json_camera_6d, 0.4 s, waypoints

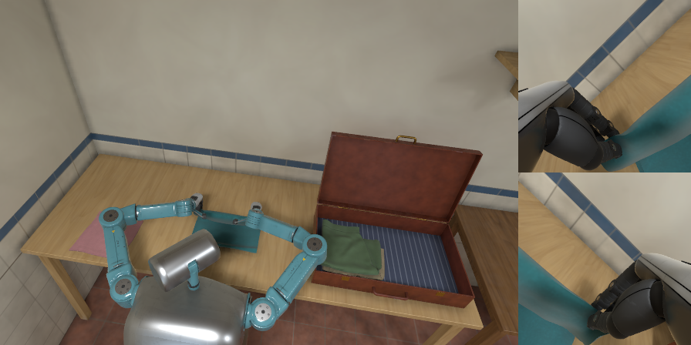R -21 216 1598, -2 56 83, 15 -82 55, 0, tips 15 36 125, 21 50 126, 1 50 126. L -293 177 1622, -2 56 83, -15 82 -55, 2, tips 15 -34 124, 22 -51 126, 1 -51 126. Base. Camera 1362, 5 -74 -67
{"right": {"position": [-0.021, 0.216, 1.598], "rotation": [-0.988, -0.136, 0.072, 0.153, -0.821, 0.551], "gripper": 0.000, "thumb": [0.015, 0.036, 0.125], "index": [0.021, 0.050, 0.126], "middle": [0.001, 0.050, 0.126]}, "left": {"position": [-0.293, 0.177, 1.622], "rotation": [0.988, 0.136, -0.073, -0.154, 0.818, -0.554], "gripper": 0.002, "thumb": [0.015, -0.034, 0.124], "index": [0.022, -0.051, 0.126], "middle": [0.001, -0.051, 0.126]}, "base": [0.000, 0.000, 0.000]}

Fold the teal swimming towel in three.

{"right": {"position": [-0.021, 0.216, 1.600], "rotation": [-0.988, -0.136, 0.072, 0.153, -0.820, 0.552], "gripper": 0.000, "thumb": [0.019, 0.073, 0.107], "index": [0.018, 0.027, 0.113], "middle": [0.005, 0.039, 0.119]}, "left": {"position": [-0.293, 0.177, 1.624], "rotation": [0.988, 0.136, -0.074, -0.154, 0.816, -0.558], "gripper": 0.000, "thumb": [0.020, -0.070, 0.108], "index": [0.018, -0.026, 0.113], "middle": [0.005, -0.038, 0.119]}, "base": [0.003, 0.000, 0.000]}
